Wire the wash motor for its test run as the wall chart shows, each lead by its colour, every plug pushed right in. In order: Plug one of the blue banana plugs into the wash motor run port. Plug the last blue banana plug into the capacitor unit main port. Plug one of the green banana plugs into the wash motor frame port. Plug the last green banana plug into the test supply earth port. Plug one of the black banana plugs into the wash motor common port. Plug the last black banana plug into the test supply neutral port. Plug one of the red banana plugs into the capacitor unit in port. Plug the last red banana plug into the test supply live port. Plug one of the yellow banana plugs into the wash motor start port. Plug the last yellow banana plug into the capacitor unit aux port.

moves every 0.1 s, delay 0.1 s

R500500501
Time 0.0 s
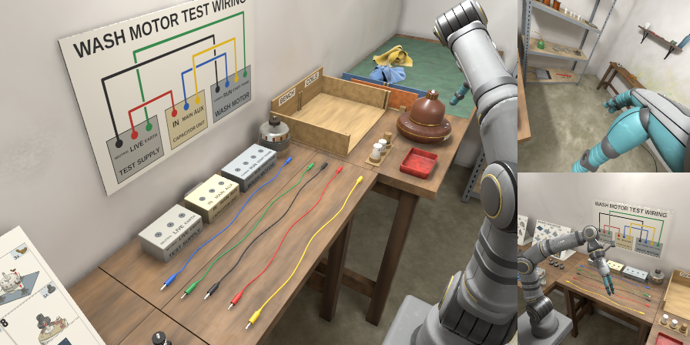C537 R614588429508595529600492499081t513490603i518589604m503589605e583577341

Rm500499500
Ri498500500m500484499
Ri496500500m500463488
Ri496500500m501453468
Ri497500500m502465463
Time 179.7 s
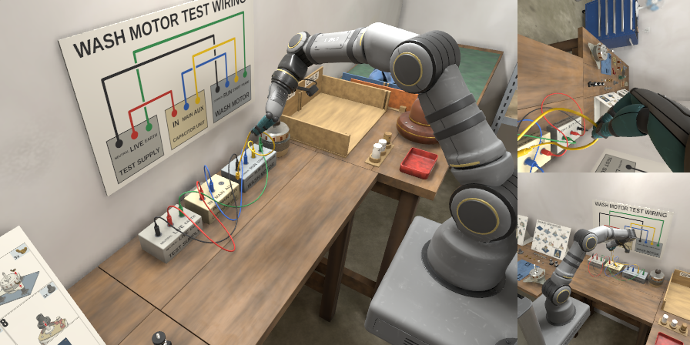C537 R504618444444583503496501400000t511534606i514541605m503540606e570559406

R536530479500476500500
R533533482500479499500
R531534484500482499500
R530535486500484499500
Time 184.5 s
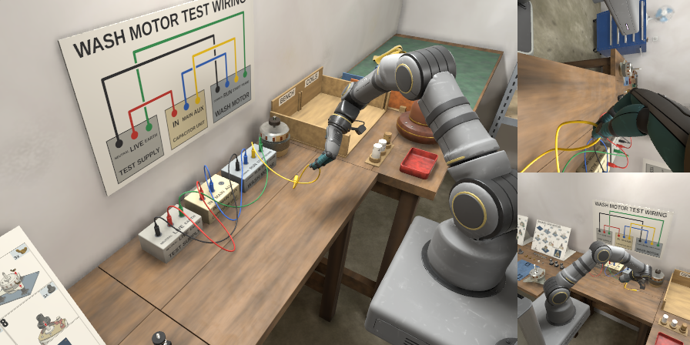C537 R537651460444583505491500400000t511534606i515541605m503540606e577567418

R476466454500480500500
R477468456500480500500
R479472460500481500500
R481475463499482500500
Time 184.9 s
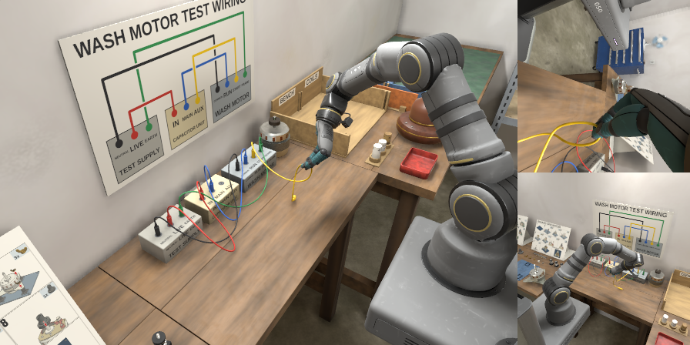C537 R530641446444583494512500401000t511534606i515541605m503540606e575560411

R484480469499485500500
R487485476499488500500
R492490484
hold
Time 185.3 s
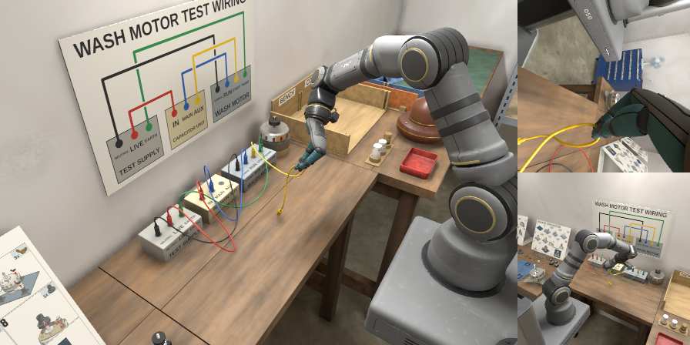C537 R525635436446583485527500404000t511534606i514541605m503540606e573558407

R499497497500498500500
hold
hold
hold
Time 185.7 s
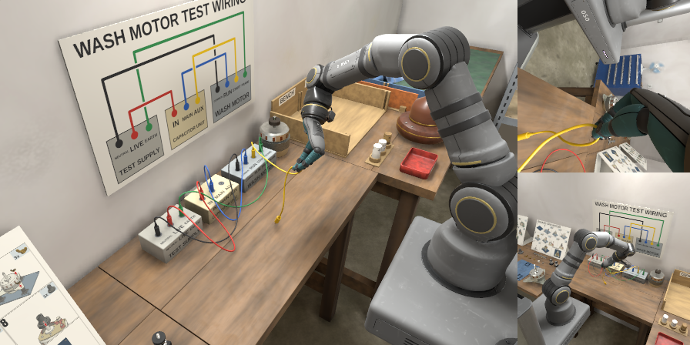C537 R524634434446583483529500404000t511534606i514541605m503540606e573558406

hold
hold
hold
hold
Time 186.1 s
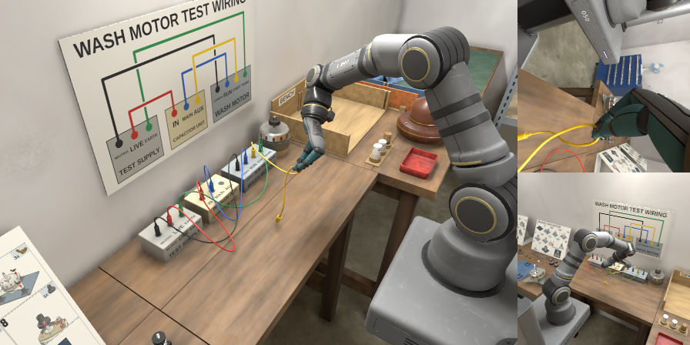C537 R524634434446583483529500404000t511534606i514541605m503540606e573558406

hold
hold
hold
hold
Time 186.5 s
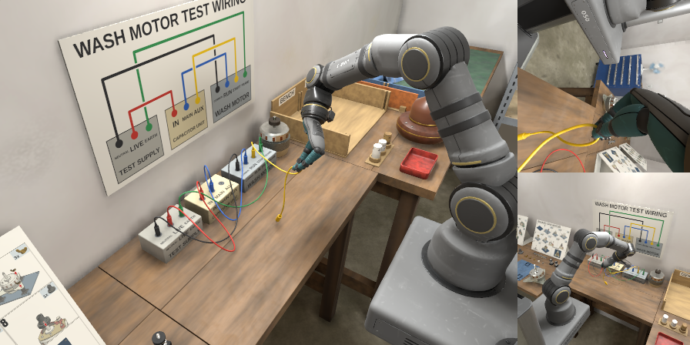C537 R524634435446583483529500404000t511534606i514541605m503540606e573558406

hold
hold
R501508499500501500500
R503517498500502500500
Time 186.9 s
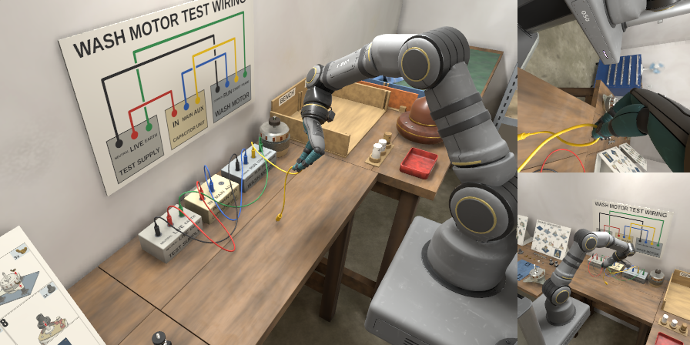C537 R524634435446583483529500404000t511534606i514541605m503540606e573558406

R505529497500503500500
R507537497500504500500
R509542497500505500500
R510545498500506500500
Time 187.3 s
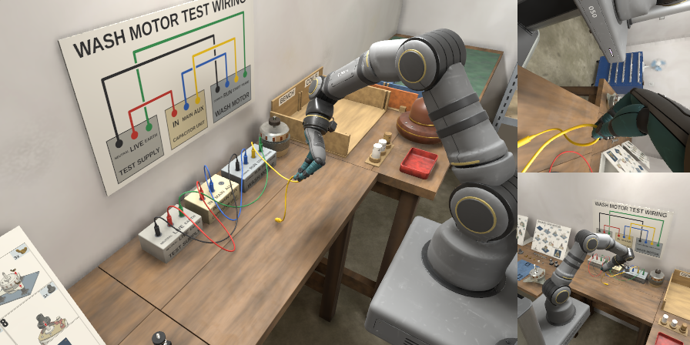C537 R526644434446583485526500403000t511534606i515541605m503540606e572560408

R510545499500506500500
R511545501500506500500
R510544501500506500500e499516517
R510543502500506500500
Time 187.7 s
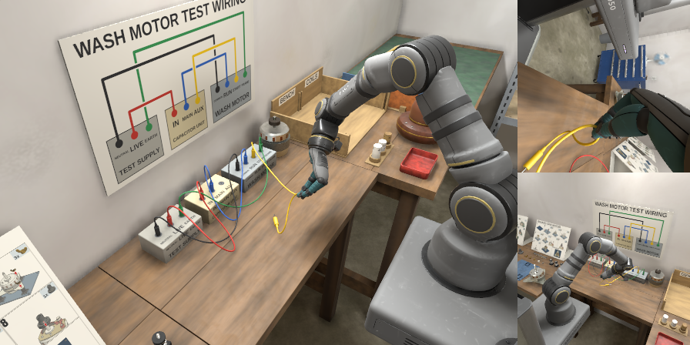C537 R529657434445583488520499402000t511534606i515541605m503540606e571564412

R509541502501506500500
R508538503501505499500
R506536503501504500500
R505534504500504500500
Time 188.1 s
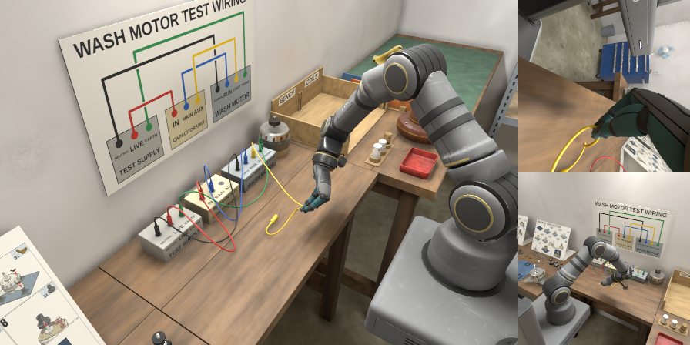C537 R531669434445583492514500401000t511534606i515541605m503540606e571569417

R504531504500504500500
R504526503
R502518502
hold
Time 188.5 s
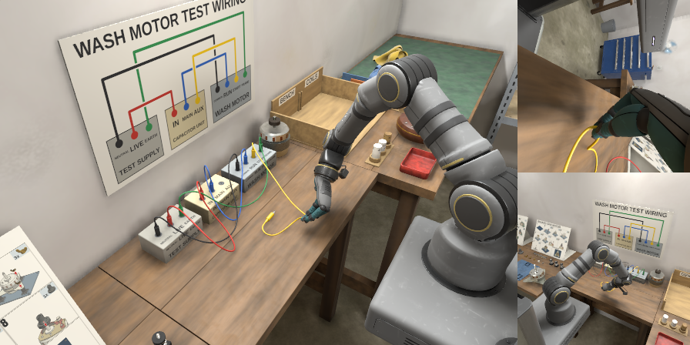C537 R532678435444583493511500401000t511534606i515541605m503540606e570575421

hold
hold
hold
hold
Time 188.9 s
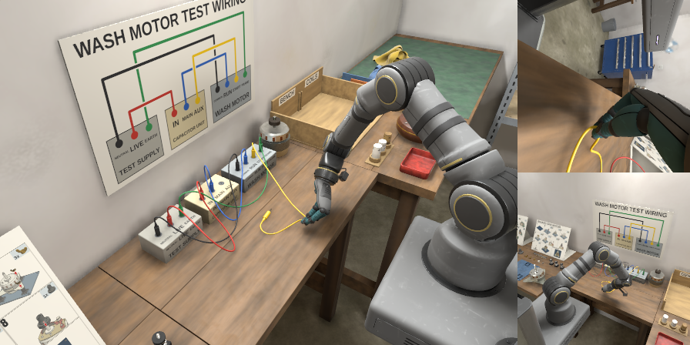C537 R532679436444583494511500401000t511534606i515541605m503540606e570576421

hold
hold
hold
Rt503514495i502493497m500498497
Rt502498499i502503500m500510500
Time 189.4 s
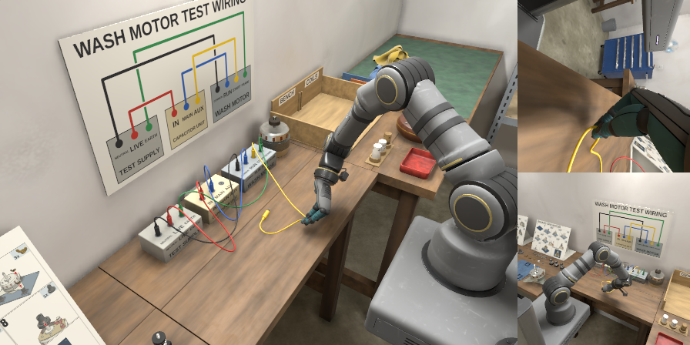C537 R532679435444583494511500401000t511535606i516541605m503541606e570576421

Rt502488500i502518502m500516500
Rt501485499i501518501m501518500
Rt501484499i501516500m500513500
Rt500491499i501507499
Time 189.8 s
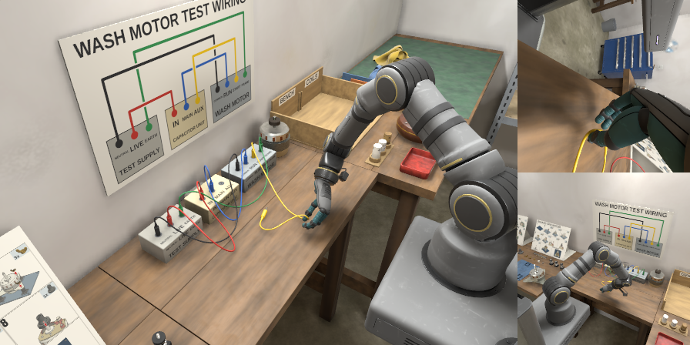C537 R532679435444583494511500401024t513522605i517558606m503558606e570576421

hold
Rt500499500
hold
hold
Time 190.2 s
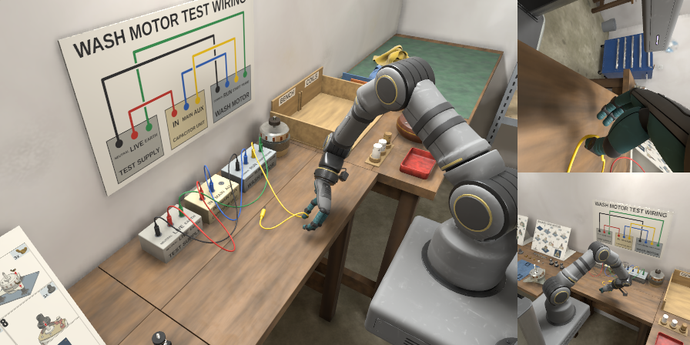C537 R532679435444583494511500401031t513518605i518561605m503561606e570576421

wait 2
R502495501
R505488501
R507480500500502500500
R508473499500505499500
R504469497500510498500
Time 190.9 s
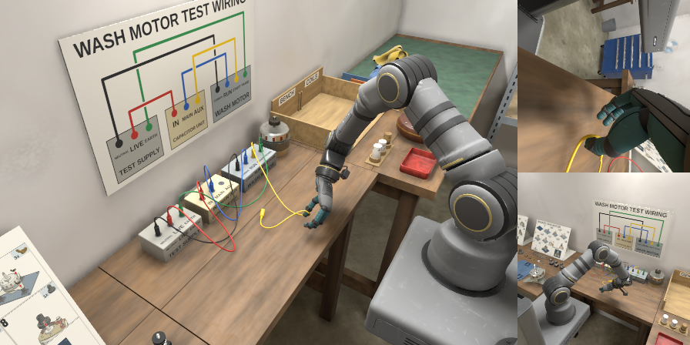C537 R534676436444583494510500400031t513518605i518561605m503561606e571572419

R499468494500515497500
R494468492500518497500
R492469490499521496500
R491470490499521496500
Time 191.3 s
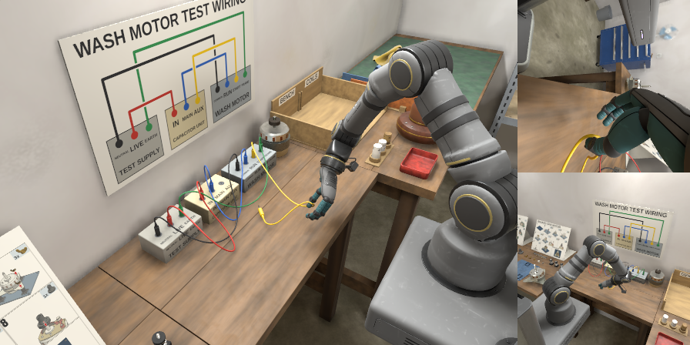C537 R533665434447585504492500400031t513518605i518561605m503561606e574562413

R491472491499520497500
R493477493499516497500
R495483495500512498500
R497490497
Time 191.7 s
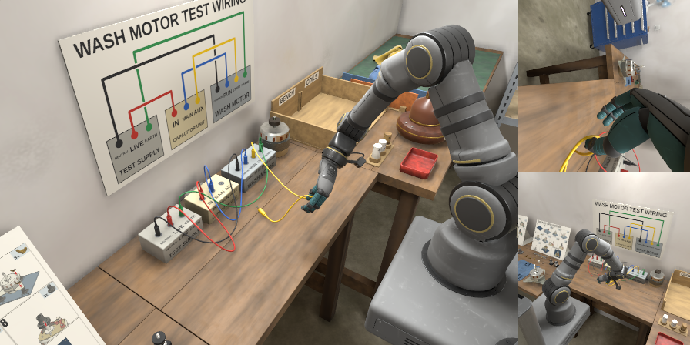C537 R531658432451586513474500403031t513518605i518561605m503561606e577555406

R498495498500504500500
hold
hold
hold
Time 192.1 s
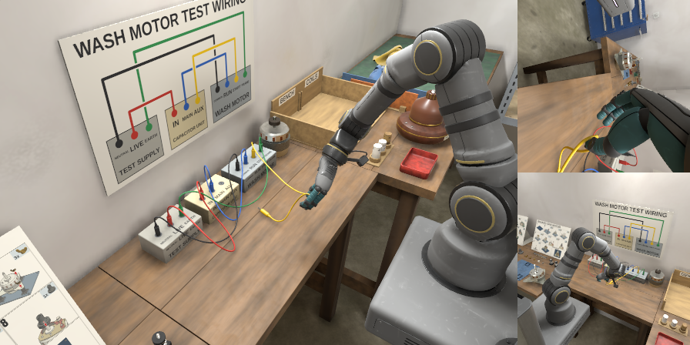C537 R531656431452586515470500404031t513518605i518561605m503561606e577554404

hold
Rt500498500i500502500m500498499
Rt500491501i499511501m501488492
Rt500481501i497520501m501477475
Rt500476499i496521499m502480465
Rt500480498i496516497m501489468
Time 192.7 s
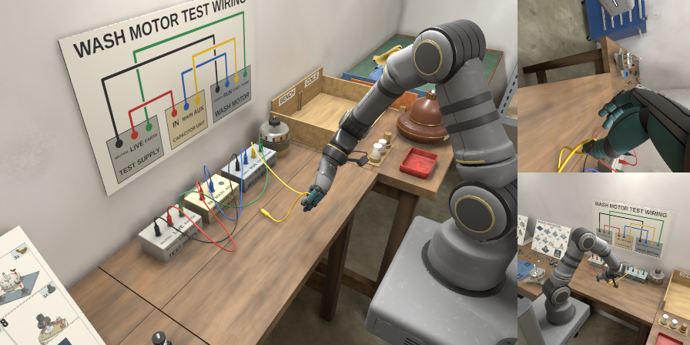C537 R531656431452586515471500404042t513505606i516577607m504542589e577554404

Rm501499483
Ri499505498m500499493
Rm500500497
hold
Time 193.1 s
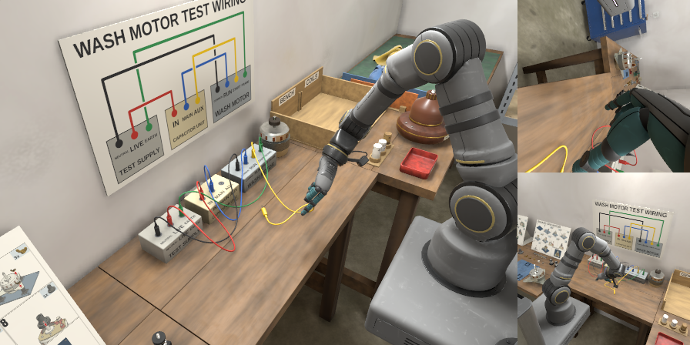C537 R531656431452586515471500404060t513490603i513587604m505537564e577554404

hold
hold
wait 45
R497501501501504501500t500510502i500495501
R494504501502509502500t500516502i500490501
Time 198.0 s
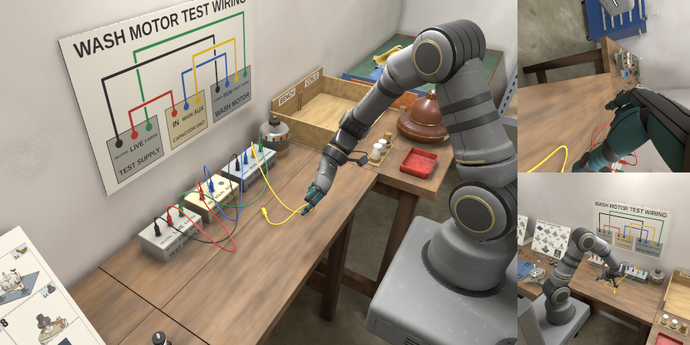C537 R531657431452586515470500405058t513491603i513586605m505537563e577554404

R488507502504516504500t500516501i500488500
R483511502505523506500t500511500i500491499
R478514503507529508500t500510499i500491499
R476516503507534509500t500513500i500489500
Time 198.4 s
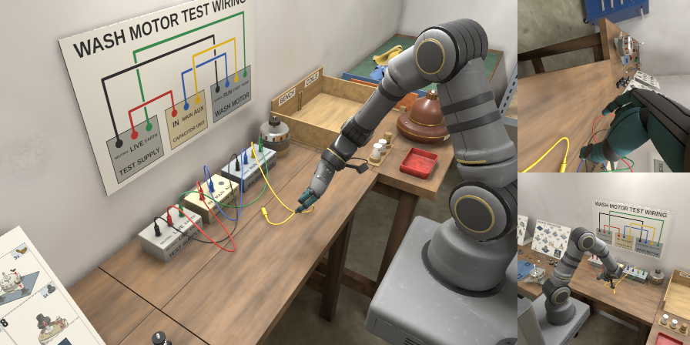C537 R525660433452582531448502415031t513510604i513570605m505537563e578554403

R474518504508536510500t500513500i500487500
R473519504508537510500t500502500i500497500
R472520504508538509500t501513497i501486497m500500498
R472521504508537509500t500501500i500496500m500499500
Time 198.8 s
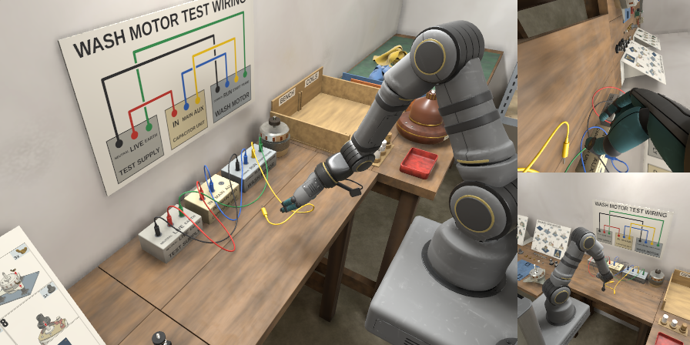C537 R517664434458575552423501436017t513519604i513561605m505537562e575555404

R473521505508536508500t500502500
R475520505508533507500t500508499i500493499m500500499
R479516505507527505500t499499500i499500500m500501500
R485512503506520504500t500507498i501493498m500500499
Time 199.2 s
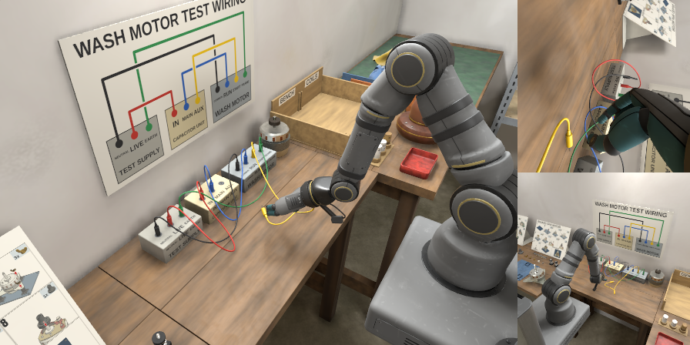C537 R510670436474568569406498466007t513526603i513554604m505536561e565561404

R491507503504513503500t500495501i500504501m500500501
Rt500496501
R498501501
hold
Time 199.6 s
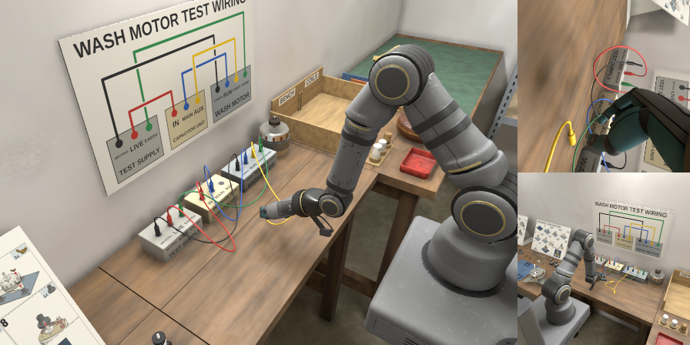C537 R508672437480565574403497477013t513522604i513557605m505536562e560564403

hold
hold
R499504506t500502500i500498500
R497509513t500505499i500496499
R494516523501500500500t500502500i500499500
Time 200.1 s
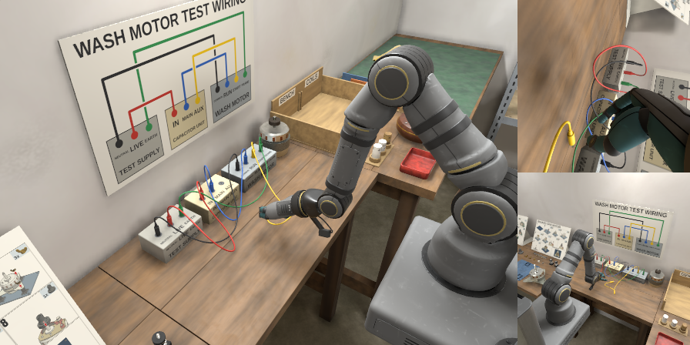C537 R507672438480565574403497477010t513523604i513556605m505536562e560565404

R492522529t500505499i500496499
R492525527t500499501i500501501
R494525522t500503499i500497499
R497521515t500498501i500502501
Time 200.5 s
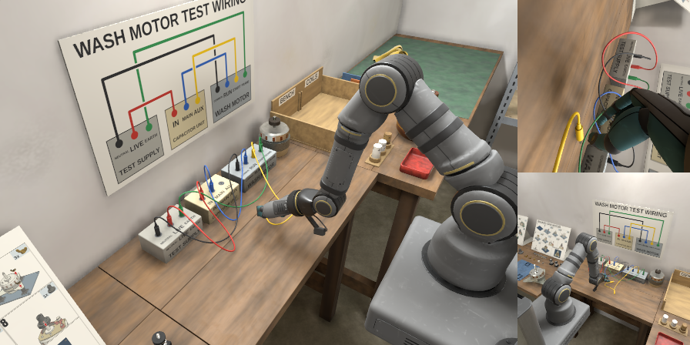C537 R505678445480564574403497477008t513525604i513555605m505536562e557572409

R498517509t500498500i499501500
R499511505
hold
hold
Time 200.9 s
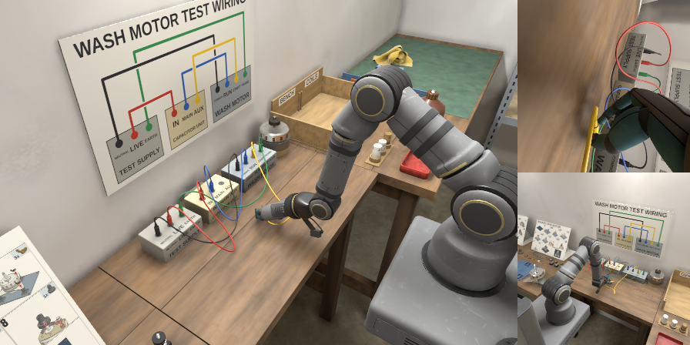C537 R505683448480564574403497477010t513523604i513555605m505536562e556576411

hold
hold
Rt501504500i501496500
R500500500
Ri501496500
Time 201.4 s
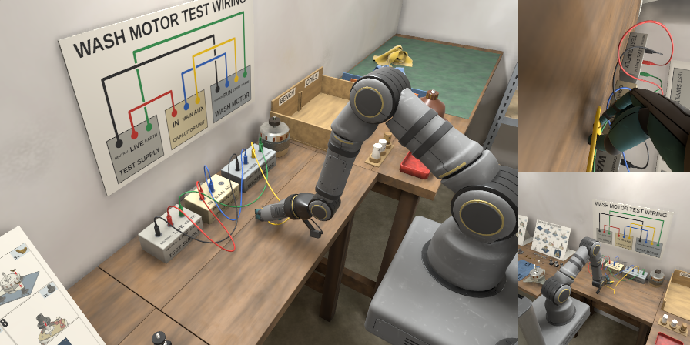C537 R505684448480564574403497477007t512525604i513553605m505536562e556576411

Rt501504500i500496500
Rt501504500i500496500
Ri500495500
Rt501501500i500498500
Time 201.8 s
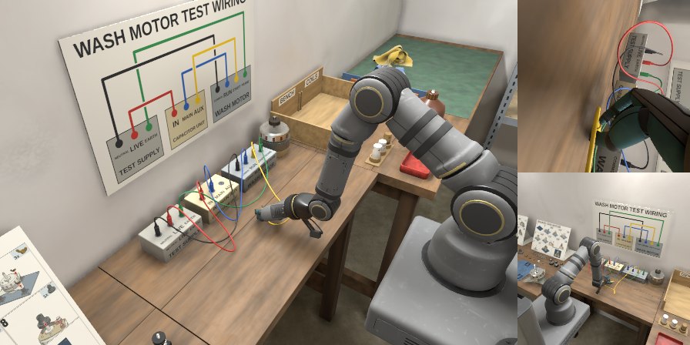C537 R505684448480564574403497477003t512528605i513549606m505536562e556576411

Rt501505498i501495498m500500499
Rt501506498i501494497m500500497
Rt501504499i500497499
Rm500500497
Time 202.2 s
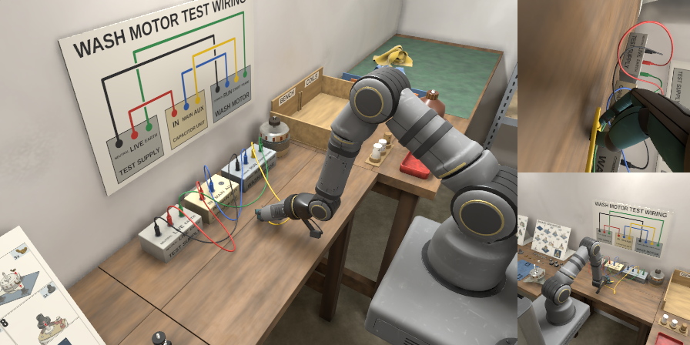C537 R505684448480564574403497477002t512528604i513549605m505537560e556576411

Rm500500497
R500496500
R500488500
R501478499498502502500
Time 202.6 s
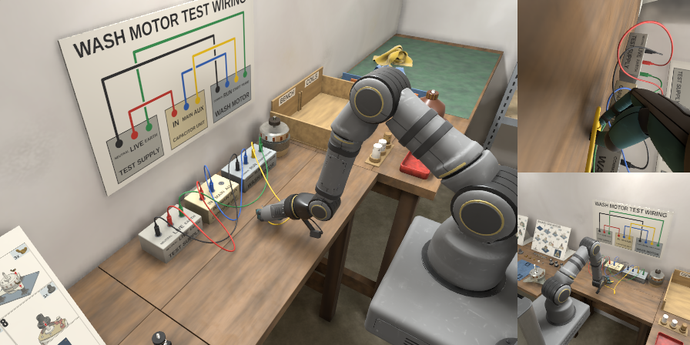C537 R505683448480564574403497477002t512528604i513549606m505537557e556576411

R501467497496506506500
R502461495493510510500
R502460492491513513500e519471490
R502462491490515514500e519474490
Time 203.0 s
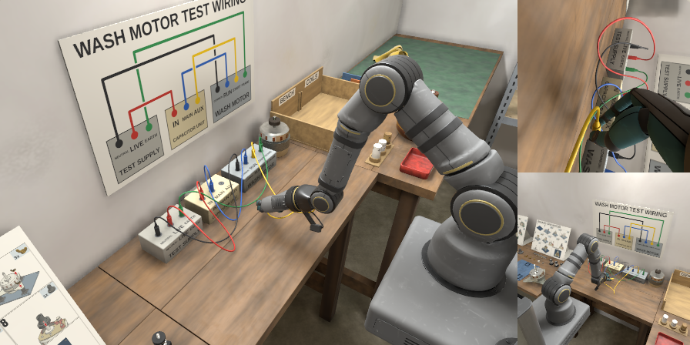C537 R505673447481567572402488485002t512528604i513549606m505537557e560568408

R503465491490515514500
R502470492491513512500
R502477494493510509500
R501485496495507506500
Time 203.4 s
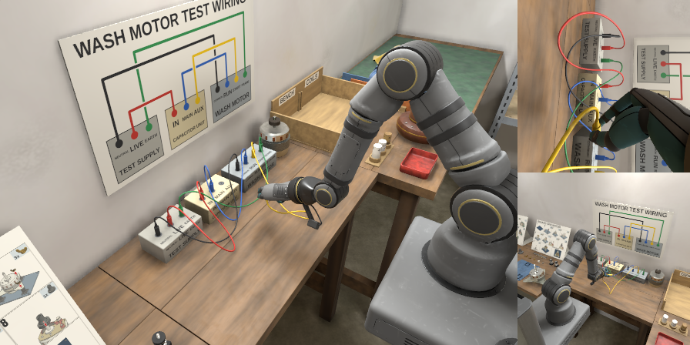C537 R506663444482571568403474501002t513528604i513549606m505537557e565561404

hold
hold
R500498500
hold
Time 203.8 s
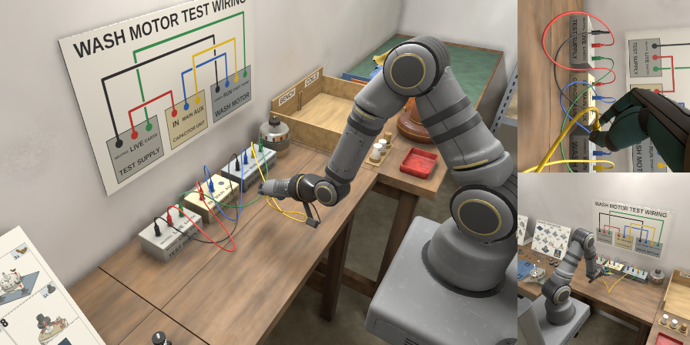C537 R506661443482572567404472505002t513528604i513549606m505537557e566560403

hold
hold
R499499501498504502500
R498497502496509504500
R496494504491517508500
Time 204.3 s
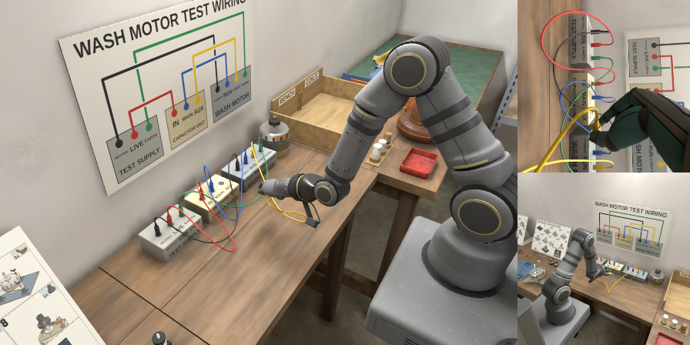C537 R506661444483573567405470510002t513528604i513549606m505537557e566560403

R495491505488523510500
R494489507485529513500
R493488507483533514500
R492488507482535515500
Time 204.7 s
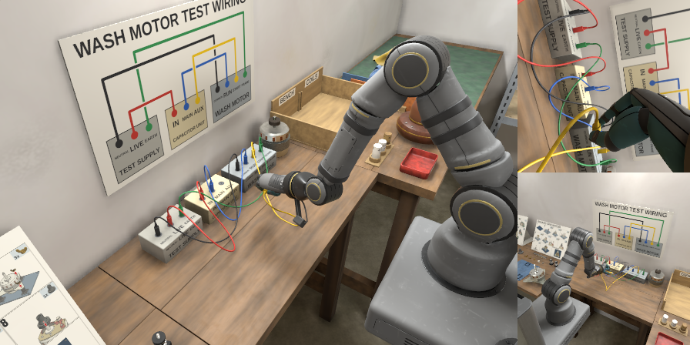C537 R504658445491579560415462536002t513528604i513549606m505537557e565559401

R493488507481535516500t500503499
R493488507481535517500
R493488507482534518500
R493487508482534519500t499504499i501495498
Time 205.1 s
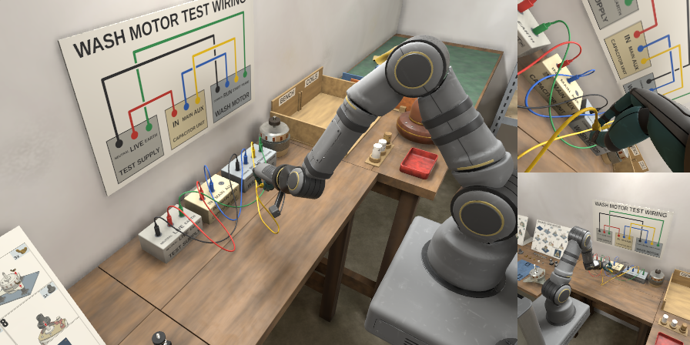C537 R502655447495589544446460574002t512528604i513549605m505537557e564558399

R494486508484533521500
R494485509485532524500
R494485509487531526500e503500505
R493485509488530528500t501506499
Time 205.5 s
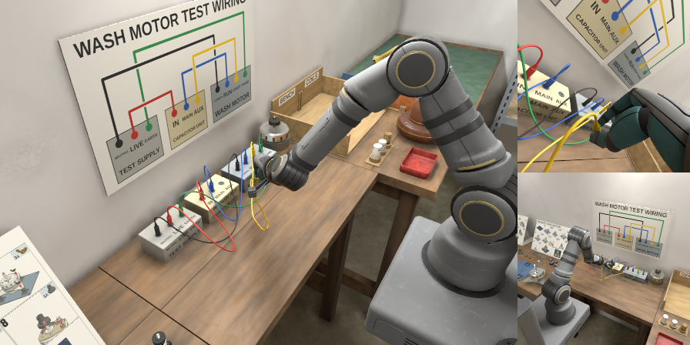C537 R500651449485593534483464592002t511528604i514548605m505537557e565558399

R493485509490529529500t502507498i501495499m500500499
R494485509491529530500t502508498i501494499m500500498
R493485509491529531500t501509498i501493498
R491485510491528531500i501491497m500500498
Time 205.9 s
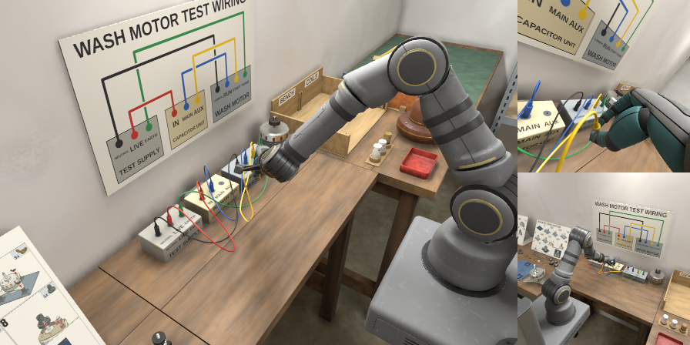C537 R497647451468589532517472594001t512529604i514549606m505537556e565558400

R487486513491528531500t501509497m500500498
R475487520492525529500
R461488528493522526500m500501498
R449493536495516521500
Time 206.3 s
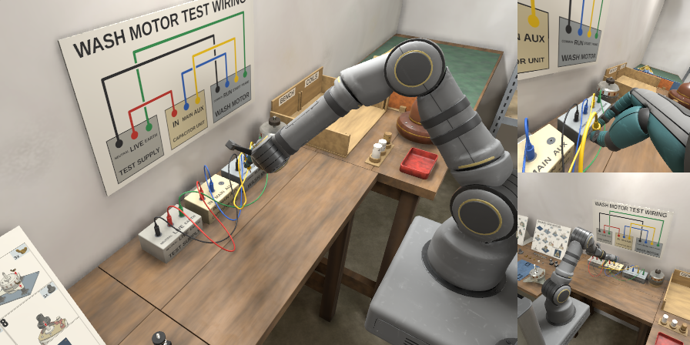C537 R491642457451579536548490587001t512529604i513548605m505537554e563561402

R444500539496511515500
R453517533
R467532523499502505500
R483544513
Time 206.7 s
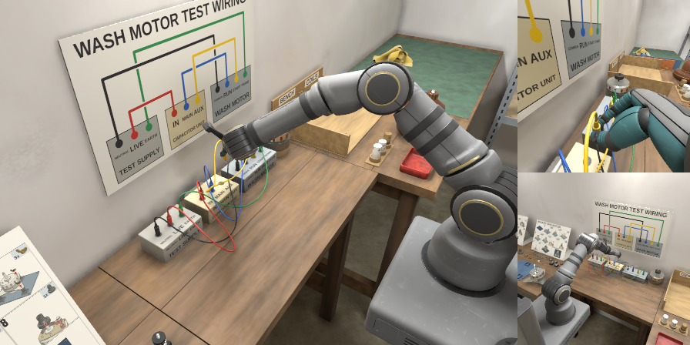C537 R476645467445574539558500582002t512529604i513548605m505538553e554574407

R493548505
R498543502
R500533500t502508498i501492497
R500521500t502505499i501495498m500500501
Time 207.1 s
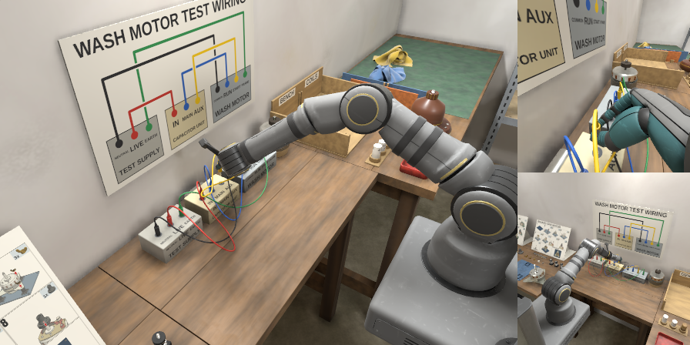C537 R474658468444573539557501582002t512529604i513548605m505538553e550583409

Rt502504499i501496499m500499502
Rm500499503
Rt501505499
Rm500500502
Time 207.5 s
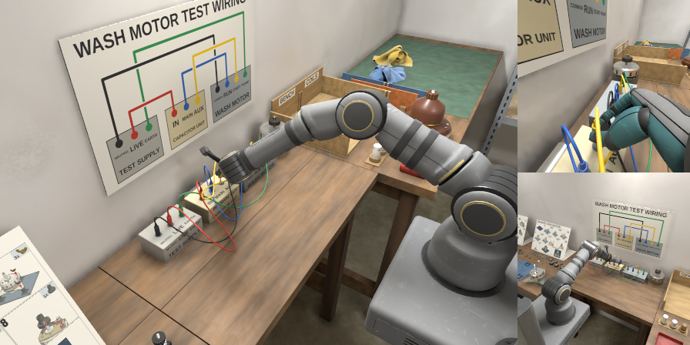C537 R474661469444573539557500582002t513528605i514549606m505537556e549585409

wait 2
R501500500502500499500
R501501500504500497500
R502501500505500495500
R501502500505500495500
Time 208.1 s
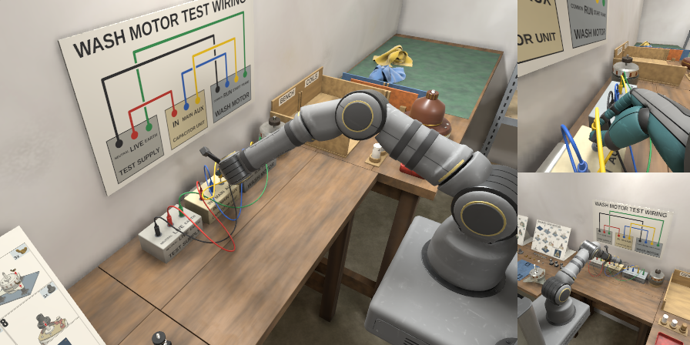C537 R474661469446573541557497582002t513528605i514549606m505537556e548586408

R502501500504501496500
hold
hold
hold
